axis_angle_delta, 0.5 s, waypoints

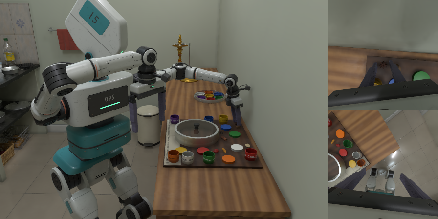R 372 18 1024, 0 0 -100, 0 -100 0, 128. L 356 716 787, 13 18 -98, 82 -57 0, 45. Base. Camera 1118 -648 1491, -65 66 -38, 71 70 -1

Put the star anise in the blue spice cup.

right position: 0.0 -0.1 0.0
left position: 0.0 0.0 0.0; rotation: -0.48 0.88 -0.05 0.3; gripper: 2.4
base: 0.0 0.0 0.0
